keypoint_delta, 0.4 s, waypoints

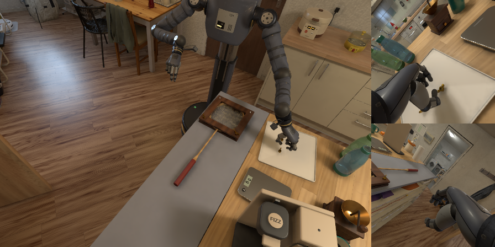R -13 804 1029, -8 93 -37, -21 -38 -90, 42, tips 15 18 124, 24 75 126, 6 75 126, -10 40 66, -22 39 59. L 582 917 641, -1 100 0, -74 -1 67, 13, tips 17 -27 107, 18 -66 107, 6 -44 74, -10 -40 66, -21 -39 59. Base. Camera 967, 5 76 64, 100 -7 0

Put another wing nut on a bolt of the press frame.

R500500500t500500500i500501500r500500500l500500500 L498550503498500501504499494t500500500i499500500m500501499r500501499l500500500 B500500500
